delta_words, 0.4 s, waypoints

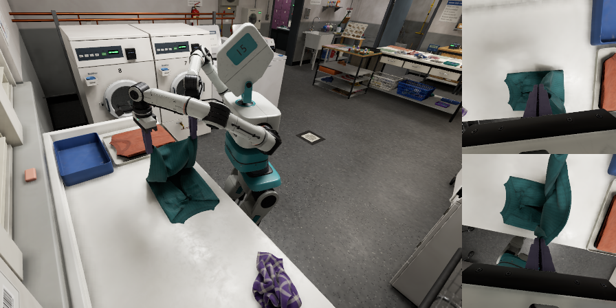R -146 599 1004, 0 100 -1, -63 0 78, 3. L -318 599 865, 0 100 0, -63 0 78, 2. Base. Camera 1731, 3 57 82, 100 -6 0

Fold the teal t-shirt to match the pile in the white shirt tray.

R left 9 up 1 away 23 cw 4 close 2 L left 20 away 35 cw 4 close 1 B500500537
